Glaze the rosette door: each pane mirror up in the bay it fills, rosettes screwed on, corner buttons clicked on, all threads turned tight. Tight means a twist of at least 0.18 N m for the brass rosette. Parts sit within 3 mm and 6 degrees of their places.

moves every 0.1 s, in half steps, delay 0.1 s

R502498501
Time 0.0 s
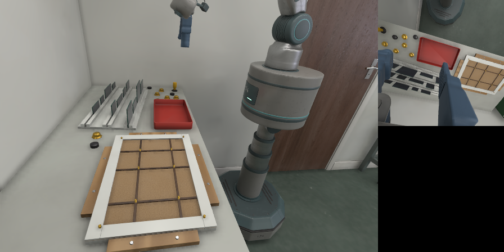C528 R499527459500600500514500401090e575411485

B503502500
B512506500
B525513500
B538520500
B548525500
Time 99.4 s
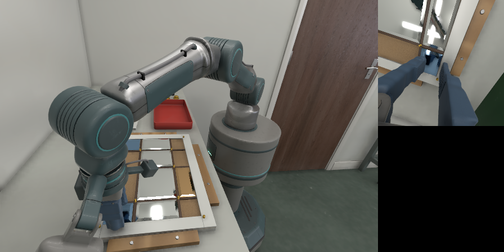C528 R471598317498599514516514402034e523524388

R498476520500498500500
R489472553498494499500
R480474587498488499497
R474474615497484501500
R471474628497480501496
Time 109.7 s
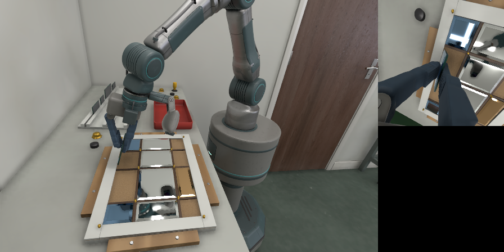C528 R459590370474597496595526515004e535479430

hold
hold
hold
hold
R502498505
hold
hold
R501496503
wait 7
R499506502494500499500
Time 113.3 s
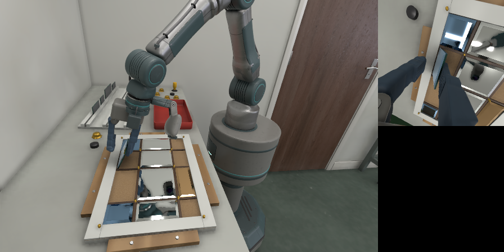C528 R462594371476597496596524515034e535479430

R527504505501500494500
R522508505501500494500
R520512504501500494500
R516516504502500492500
R513516505499500493500
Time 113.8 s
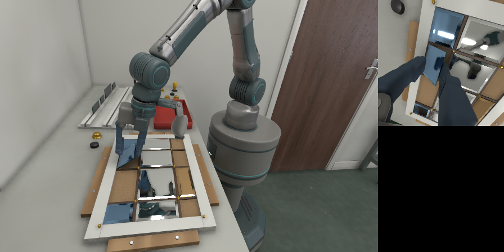C528 R468597372483598498597517516034e535479429

R509510505499500493500
R509502505
R510498503
R510496503500500500500
R510494503
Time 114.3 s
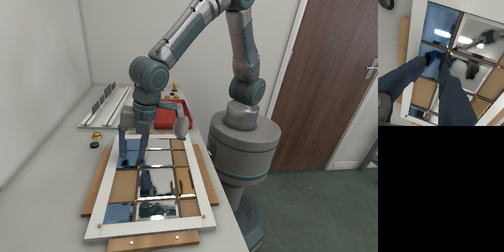C528 R470599373486599498598514516034e535479429

R508494502
R506494501
R504496502
hold
hold
R499486506
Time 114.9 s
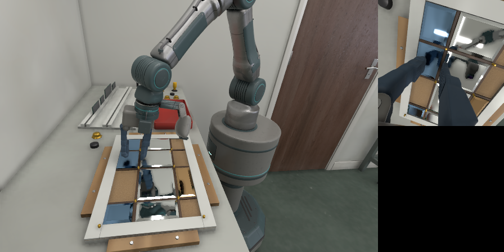C528 R471598373486599498598514516034e535479429

R492474514500500500497
R471466537501502498500
R450466562501502498495
R432464584499502497500
R425462596500502496500
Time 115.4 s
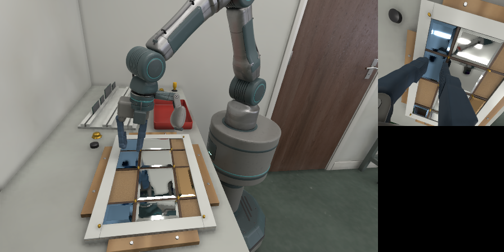C528 R464593381487599498598513515029e534477436

R419462599
R418466601502504496500
R418472601503504495500
R419476604503504495497
R419480604503504495500
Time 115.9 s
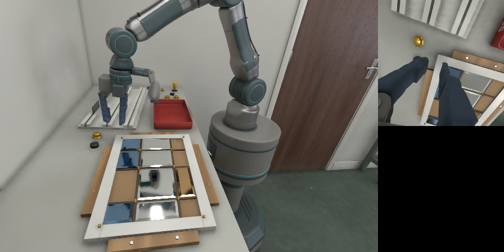C528 R444585406492600498599508513029e525478445

R419480604503504495500
R417486603503504495500
R415492602502504496500
R417496603502504496500
R418500601502504496500
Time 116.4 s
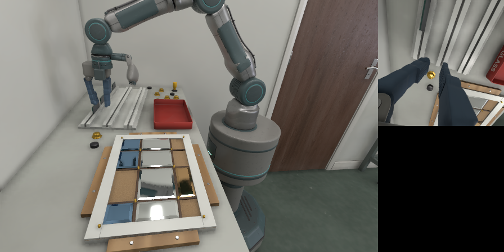C528 R423582431497600499600503509026e511486454

R425506591
R437510577501502498500
R462516550
R482522524
R497516505
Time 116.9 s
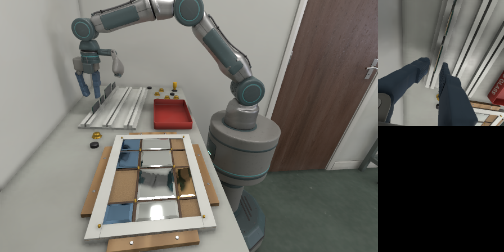C528 R408585450501600499600499508026e500495460

hold
R501498498
hold
hold
hold
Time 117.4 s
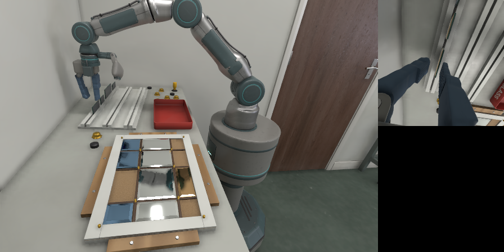C528 R408586451500600500600500508026e499496460

hold
R504498497
hold
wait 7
R503508499
R503522499500500500495
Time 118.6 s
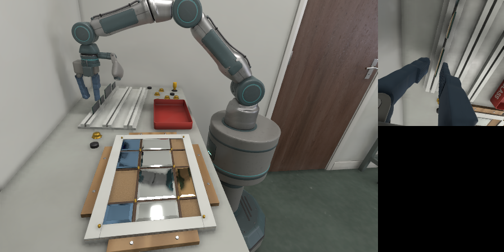C528 R408587450500600500600500508026e499496460

R502538501
R500544500500500500494
R498540499
R498532499
R500518500
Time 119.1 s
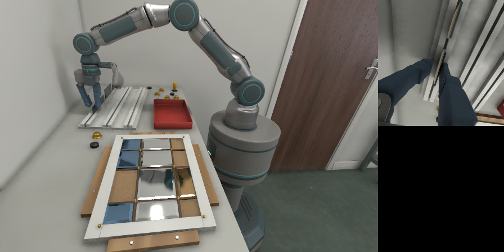C528 R407597450500600500600500508020e496499459

R502508501500500500480
hold
hold
hold
hold
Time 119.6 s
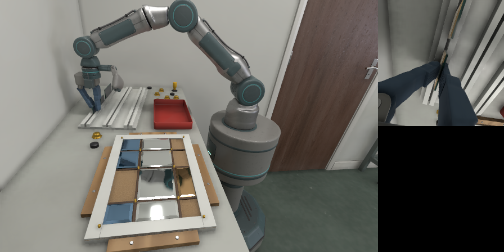C528 R407598450500600500600500508004e496499459

R503486499
R503474499
R503462499
R502458501
R502454501
R504456500
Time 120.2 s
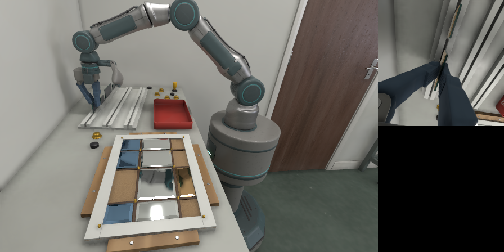C528 R407591450500600500600500508004e498497459

R513462493
R524468481501500503500
R548480462
R574494443500498504500
R594502428499498506500
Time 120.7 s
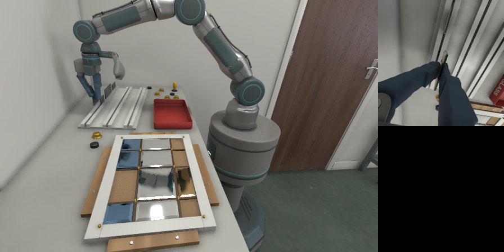C528 R413585445499600500600501508004e507489457

R605502420499498506500
R608502418499498506500
R609502416499496506500
R607502417498496508500
R607502417497496510500
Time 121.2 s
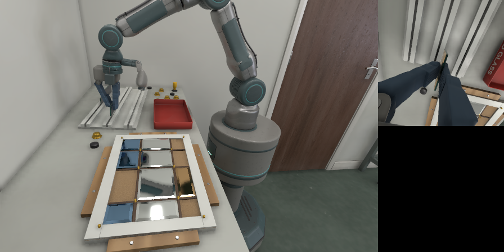C528 R439586425492600500599508510004e527476451

R607504417497496510500
R608502418497496510500
R608502418497496510500
R608502418495496509500
R607504417496496507500
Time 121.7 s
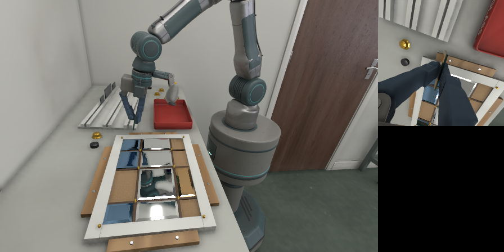C528 R465587404481598498597519513004e545470447

R606502419497498505500
R607502417497498505500
R606504419497498505500
R596510429498498504500
R576514444499498502500
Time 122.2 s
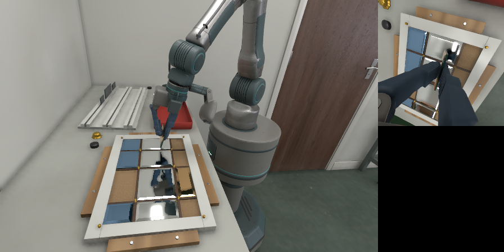C528 R491589383475597497596525514004e555468443

R546522466
R519526485
R504518497498500499500
hold
hold
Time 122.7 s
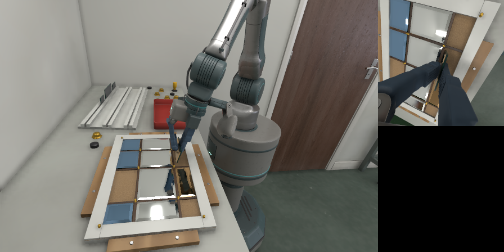C528 R499594376475597496596525515004e555469440

hold
hold
hold
R501498503
hold
hold
R501496503
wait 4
R501506503494500499500
R500514504489500499500
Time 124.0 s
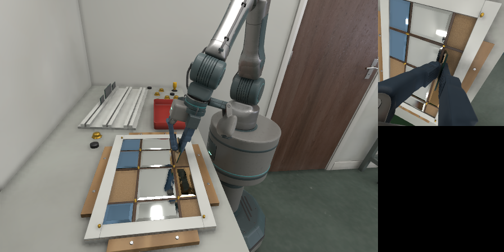C528 R499594376475597495596525515004e555469440

R499516506491500500500
R500510504
R502504505
R502500505
R501498507
